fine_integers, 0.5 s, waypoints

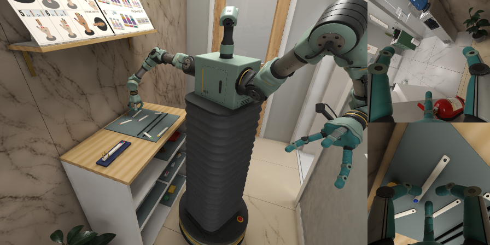R 217 -707 41, 1 -3 -100, -57 82 -3, 31, tips 0 -24 133, 20 12 133, -20 12 133. L 249 522 393, 90 -13 -41, -26 -92 -30, 142, tips 0 82 147, 71 -41 147, -71 -41 147. Base. Camera 761 600 732, -53 -68 -51, -78 63 -1
21691,-70731,4125,9463,-29938,486,3089,0,-2365,13303,2036,1177,13256,-1995,1180,13253,24922,52176,39275,-24821,5972,-16412,14210,0,8201,14656,7110,-4104,14652,-7109,-4105,14653,0,0,0

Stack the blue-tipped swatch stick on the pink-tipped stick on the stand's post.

21238,-71100,3020,8755,-30116,22,3085,0,-2328,13304,2076,1190,13288,-2009,1182,13251,24975,52185,39259,-24838,5955,-16415,14210,0,8202,14656,7111,-4105,14652,-7110,-4105,14652,14,12,3
